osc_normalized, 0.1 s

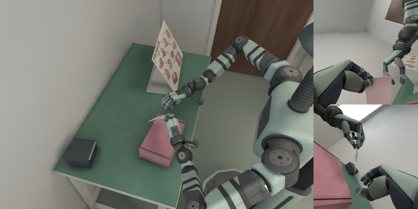R 546 -59 927, 42 45 -79, 53 59 61, 16, tips 13 25 104, 18 54 105, 3 54 106, -11 54 102. L 505 39 982, 62 -66 -44, -30 32 -90, 0, tips 13 -34 103, 19 -41 105, 6 -41 105, -8 -36 47. Base. Camera 308 656 1830, 25 -60 -76, -92 -38 0

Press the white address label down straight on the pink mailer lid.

[0.000, 0.000, 0.000, 0.000, 0.000, 0.000, 0.60, 0.000, 0.000, 0.000, 0.000, 0.000, 0.000, 0.000, 0.000, 0.000, 0.000, 0.000, 0.000, 0.001, 0.002, -0.011, -0.012, -0.010, 0.000, 1.00, -0.007, 0.001, 0.001, 0.000, 0.000, 0.000, 0.001, -0.001, -0.006, 0.000, 0.000, 0.000, 0.000, 0.000, 0.000]
